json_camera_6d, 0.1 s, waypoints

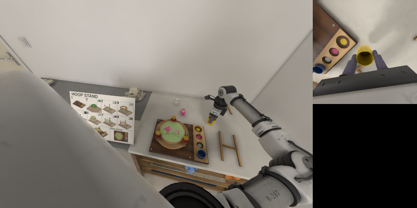R 371 101 697, 1 73 68, 67 -51 53, 47. Base. Camera 643, 0 -73 -68
{"arm": {"position": [0.371, 0.101, 0.697], "rotation": [-0.740, -0.450, 0.499, 0.672, -0.512, 0.535], "gripper": 0.047}, "base": [0.000, 0.000, 0.000]}

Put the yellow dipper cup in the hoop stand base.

{"arm": {"position": [0.342, 0.106, 0.687], "rotation": [-0.740, -0.446, 0.504, 0.673, -0.506, 0.540], "gripper": 0.037}, "base": [0.001, 0.000, 0.000]}
